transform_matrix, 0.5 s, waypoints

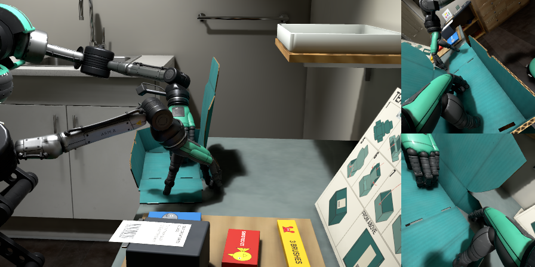R 609 -194 817, -8 11 -99, 86 52 -1, 96, tips 15 -11 123, 21 104 125, 4 102 126, -13 106 122, -27 100 104. L 566 39 817, 1 0 -100, -8 100 0, 70, tips 15 -4 125, 20 -90 125, 4 -89 125, -13 -90 121, -27 -91 109. Base. Camera 621 -1309 1245, 1 97 -26, 100 -1 1
right matrix: -0.510 0.857 -0.077 0.609 0.849 0.515 0.113 -0.194 0.137 -0.007 -0.991 0.817; gripper: 0.096; thumb: 0.015 -0.011 0.123; index: 0.021 0.104 0.125; middle: 0.004 0.102 0.126; ring: -0.013 0.106 0.122; little: -0.027 0.100 0.104
left matrix: -0.997 -0.076 0.014 0.566 -0.076 0.997 0.003 0.039 -0.014 0.002 -1.000 0.817; gripper: 0.070; thumb: 0.015 -0.004 0.125; index: 0.020 -0.090 0.125; middle: 0.004 -0.089 0.125; ring: -0.013 -0.090 0.121; little: -0.027 -0.091 0.109
base: 0.000 0.000 0.000

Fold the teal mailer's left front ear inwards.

right matrix: -0.515 0.852 -0.093 0.614 0.845 0.523 0.109 -0.193 0.141 -0.022 -0.990 0.812; thumb: 0.015 -0.012 0.123; index: 0.021 0.105 0.124; middle: 0.004 0.110 0.125; ring: -0.013 0.105 0.122; little: -0.028 0.103 0.103
left matrix: -0.997 -0.079 -0.001 0.566 -0.079 0.996 0.041 0.040 -0.002 0.041 -0.999 0.802; gripper: 0.077; thumb: 0.016 -0.005 0.124; index: 0.021 -0.092 0.125; middle: 0.002 -0.099 0.127; ring: -0.013 -0.090 0.122; little: -0.027 -0.092 0.109
